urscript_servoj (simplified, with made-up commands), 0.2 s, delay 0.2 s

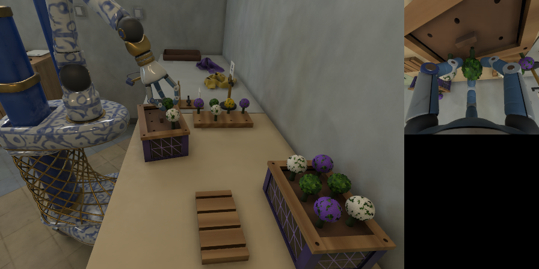R joints 71 -3 38 124 16 37 -92, 432 -188 953, 40 -8 -91, 63 75 20, 38, tips 0 -27 146, 24 13 146, -23 13 146. Torso joints 423. Base. Camera 473 -893 1269, 10 84 -54, 99 -10 4
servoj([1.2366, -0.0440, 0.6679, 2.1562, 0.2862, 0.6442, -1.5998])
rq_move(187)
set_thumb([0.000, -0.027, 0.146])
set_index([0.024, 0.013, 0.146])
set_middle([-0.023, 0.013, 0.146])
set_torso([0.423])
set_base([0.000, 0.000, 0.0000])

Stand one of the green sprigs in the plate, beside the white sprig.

servoj([1.2286, -0.0176, 0.6742, 2.1684, 0.2651, 0.6065, -1.5811])
rq_move(214)
set_thumb([0.000, -0.022, 0.144])
set_index([0.017, 0.010, 0.143])
set_middle([-0.018, 0.011, 0.145])
set_base([0.000, 0.000, -0.0001])
